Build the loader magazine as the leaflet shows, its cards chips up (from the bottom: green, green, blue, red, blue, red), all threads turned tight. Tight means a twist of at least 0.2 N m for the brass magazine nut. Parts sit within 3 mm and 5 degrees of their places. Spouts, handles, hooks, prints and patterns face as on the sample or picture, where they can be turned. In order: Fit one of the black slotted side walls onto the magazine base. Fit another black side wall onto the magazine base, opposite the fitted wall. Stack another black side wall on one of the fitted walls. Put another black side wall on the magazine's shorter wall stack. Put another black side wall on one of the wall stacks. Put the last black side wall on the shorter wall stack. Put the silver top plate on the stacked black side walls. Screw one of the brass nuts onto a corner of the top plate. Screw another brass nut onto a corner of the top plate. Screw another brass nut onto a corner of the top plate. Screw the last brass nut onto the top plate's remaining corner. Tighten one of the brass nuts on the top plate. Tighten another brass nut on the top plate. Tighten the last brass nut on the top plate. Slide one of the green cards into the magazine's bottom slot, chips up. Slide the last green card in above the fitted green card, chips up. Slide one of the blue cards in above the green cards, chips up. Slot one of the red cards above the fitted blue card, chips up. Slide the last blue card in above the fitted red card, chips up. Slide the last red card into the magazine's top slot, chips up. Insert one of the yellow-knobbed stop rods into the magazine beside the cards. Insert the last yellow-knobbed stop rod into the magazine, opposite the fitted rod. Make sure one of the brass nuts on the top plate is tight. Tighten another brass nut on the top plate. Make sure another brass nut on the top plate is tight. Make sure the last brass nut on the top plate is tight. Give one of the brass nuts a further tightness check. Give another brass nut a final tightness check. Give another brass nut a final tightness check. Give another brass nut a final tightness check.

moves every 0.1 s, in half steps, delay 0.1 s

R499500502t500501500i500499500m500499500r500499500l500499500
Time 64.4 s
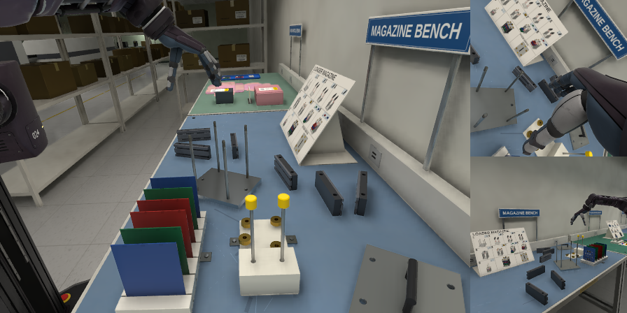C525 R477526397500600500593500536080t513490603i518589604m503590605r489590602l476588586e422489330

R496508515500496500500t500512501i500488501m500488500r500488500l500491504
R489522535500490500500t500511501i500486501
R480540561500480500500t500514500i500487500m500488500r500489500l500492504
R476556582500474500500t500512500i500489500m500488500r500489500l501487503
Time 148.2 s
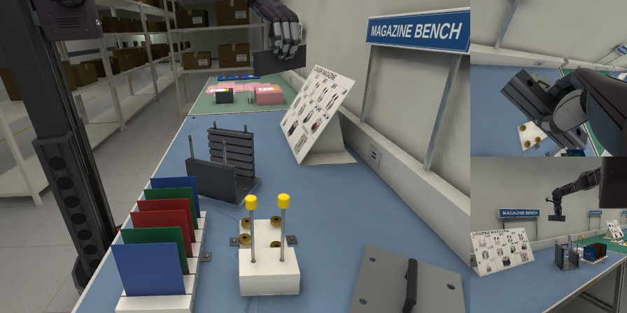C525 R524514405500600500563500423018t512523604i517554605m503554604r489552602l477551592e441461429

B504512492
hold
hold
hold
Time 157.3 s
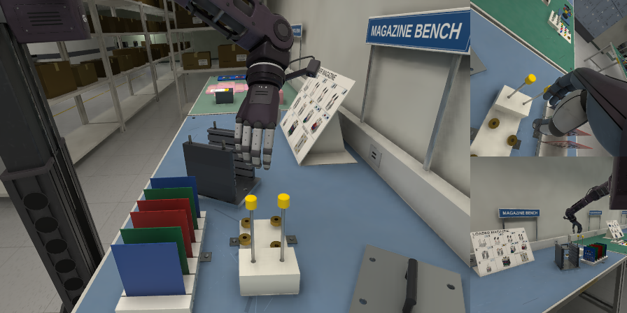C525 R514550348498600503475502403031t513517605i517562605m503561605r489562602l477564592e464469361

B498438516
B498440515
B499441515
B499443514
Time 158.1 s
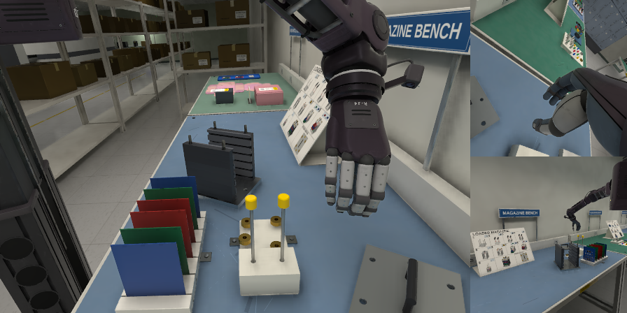C525 R538550316497600503483502402031t513517605i517562605m503561605r489562602l477564592e487469326

R497498503 B499460510
B499465509
B499470508
B499475507
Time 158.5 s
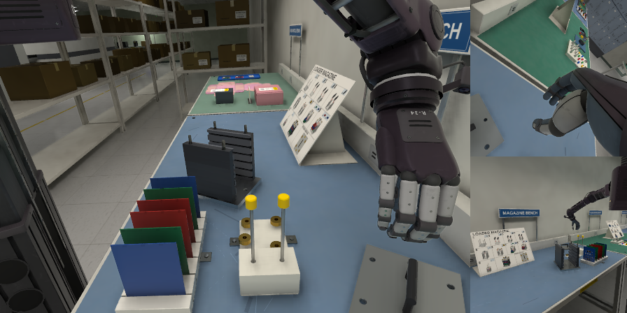C525 R547550307497600503485502401031t513517605i517562605m503561605r489562602l477564592e495469315

B499480505
B500486503
B500491502
hold
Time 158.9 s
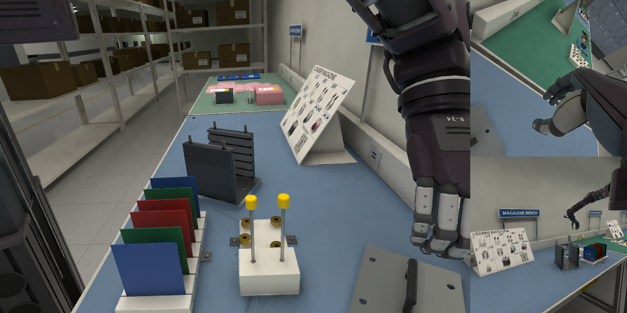C525 R551550303497600503486502401031t513517605i517562605m503561605r489562602l477564592e499469310

hold
hold
hold
hold
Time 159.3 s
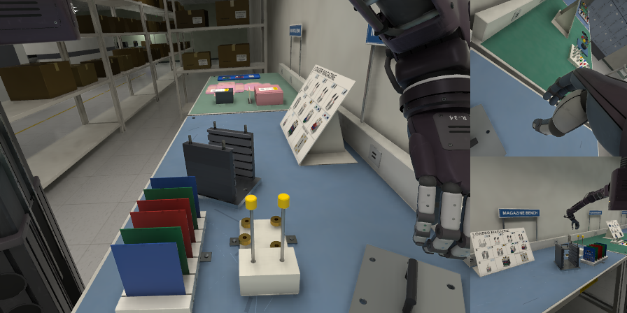C525 R550550303497600502486502401031t513517605i517562605m503561605r489562602l477564592e499469310

R499502502500496500500
R505514512500482500500
R513530524498464499500
R523548535500444497500
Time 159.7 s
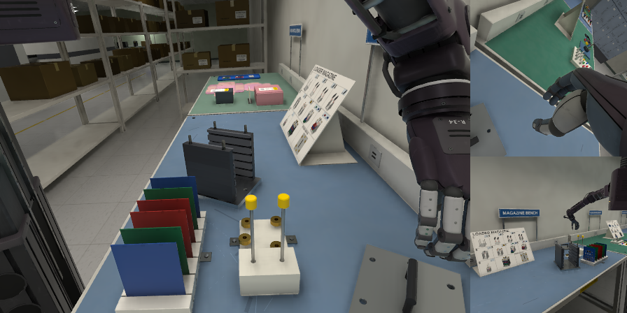C525 R552552304497600502497502400031t513517605i517562605m503561605r489562602l477564592e499470311

R528556542500434497500
R528560544500430497500
R529562546500428497500e503538515
R528560544500428497500
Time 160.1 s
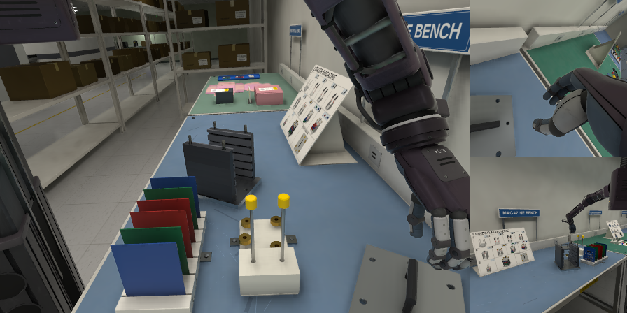C525 R558564312498600501540502408031t513517605i517562605m503561605r489562602l477564592e500476314

R529560543501428496500e497544513
R531560544501428496500e497546519
R529560543501430496500
R525552539500440497500
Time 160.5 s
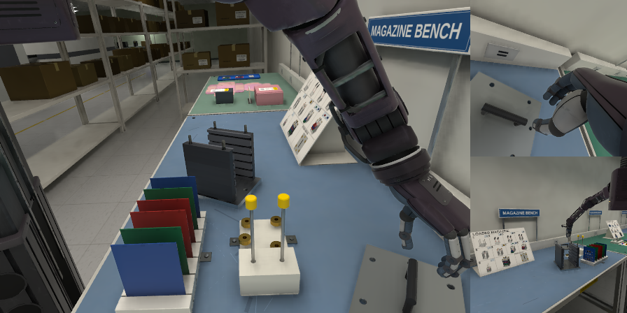C525 R563576320499600500577501436031t513517605i517562605m503561605r489562602l477564592e500484318

R520540530500450497500
R511522517500470497500
R504508508
hold
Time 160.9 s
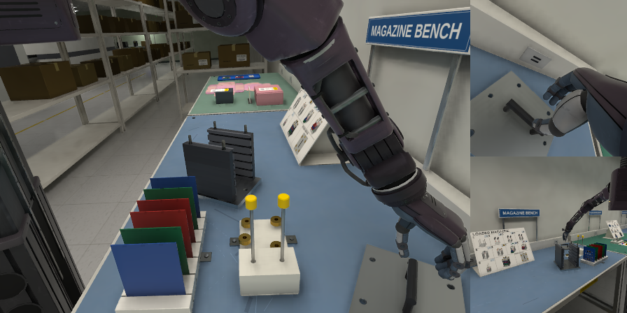C525 R566581324500600500590500456031t513517605i517562605m503561605r489562602l477564592e500489321

hold
R496514502
R496530502
R496548502
R496556502
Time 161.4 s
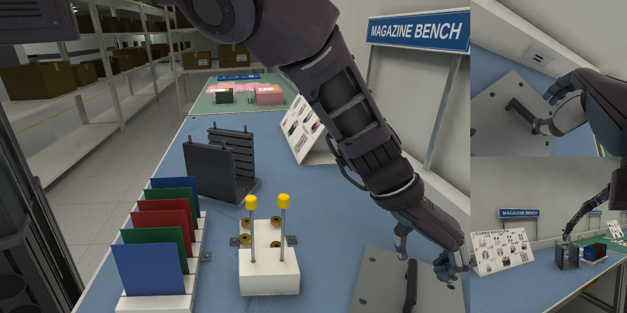C525 R566585324500600500589500455031t513517605i517562605m503561605r489562602l477564592e500493325

R496552502
R497542503
R499522502
hold
